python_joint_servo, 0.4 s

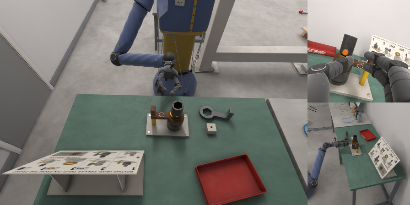R joints 37 32 -63 124 66 -48 76, 841 -113 1006, 100 0 5, -1 -96 27, 22, tips 0 -23 176, 15 22 178, -15 22 178. Torso joints 599. Base. Camera 1331 -135 1634, -56 -6 -83, -7 100 -2
arm.servo_j([0.641, 0.557, -1.094, 2.166, 1.151, -0.844, 1.319])
arm.gripper.move(0.022)
arm.move_thumb(0.000, -0.023, 0.176)
arm.move_index(0.015, 0.022, 0.178)
arm.move_middle(-0.015, 0.022, 0.178)
torso.move(0.599)
base.move(0.000, 0.000, 0.000)

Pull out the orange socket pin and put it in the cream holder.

arm.servo_j([0.623, 0.478, -1.078, 2.160, 1.149, -0.891, 1.519])
arm.gripper.move(0.023)
torso.move(0.601)
